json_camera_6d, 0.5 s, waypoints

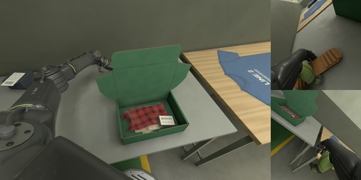R 517 265 329, -5 52 85, -23 -83 50, 44, tips 15 17 124, 21 77 125, 4 77 125, -13 77 121, -28 79 110. L -125 -79 833, 1 66 75, -95 25 -20, 67, tips 16 -9 124, 21 -90 125, 4 -91 125, -13 -92 121, -28 -102 103. Base. Head 27 49. Camera 591, 0 -66 -75
{"right": {"position": [0.517, 0.265, 0.329], "rotation": [-0.971, 0.174, -0.161, -0.233, -0.834, 0.500], "gripper": 0.044, "thumb": [0.015, 0.017, 0.124], "index": [0.021, 0.077, 0.125], "middle": [0.004, 0.077, 0.125], "ring": [-0.013, 0.077, 0.121], "little": [-0.028, 0.079, 0.110]}, "left": {"position": [-0.125, -0.079, 0.833], "rotation": [0.322, 0.710, -0.626, -0.946, 0.252, -0.201], "gripper": 0.067, "thumb": [0.016, -0.009, 0.124], "index": [0.021, -0.090, 0.125], "middle": [0.004, -0.091, 0.125], "ring": [-0.013, -0.092, 0.121], "little": [-0.028, -0.102, 0.103]}, "base": [0.000, 0.000, 0.000], "head": [0.465, 0.854]}

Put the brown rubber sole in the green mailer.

{"right": {"position": [0.517, 0.265, 0.329], "rotation": [-0.971, 0.172, -0.165, -0.233, -0.833, 0.501], "gripper": 0.044, "thumb": [0.015, 0.018, 0.124], "index": [0.021, 0.077, 0.125], "middle": [0.004, 0.077, 0.125], "ring": [-0.013, 0.077, 0.121], "little": [-0.028, 0.079, 0.110]}, "left": {"position": [-0.125, -0.090, 0.820], "rotation": [0.323, 0.710, -0.626, -0.946, 0.253, -0.201], "gripper": 0.052, "thumb": [0.016, -0.044, 0.117], "index": [0.020, -0.068, 0.124], "middle": [0.004, -0.079, 0.124], "ring": [-0.012, -0.086, 0.121], "little": [-0.028, -0.086, 0.110]}, "base": [0.000, 0.000, -0.001], "head": [0.465, 0.854]}
